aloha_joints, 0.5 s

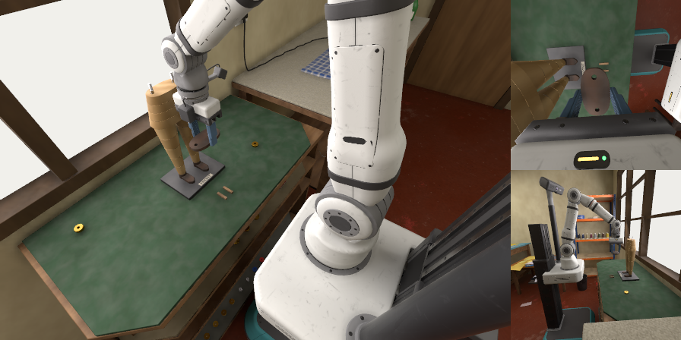R joints 1 8 122 0 50 -92, 463 -8 1009, 0 0 -100, -100 -2 0, 52. Torso joints 481. Base. Camera 48 319 1443, 40 -53 -75, -81 -58 -2
[0.020, 0.145, 2.124, -0.001, 0.873, -1.607, 0.47, 0.481, 0.000, 0.000, 0.000]

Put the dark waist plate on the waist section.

[0.019, 0.131, 1.781, 0.000, 1.232, -1.606, 0.40, 0.481, 0.000, 0.000, 0.000]
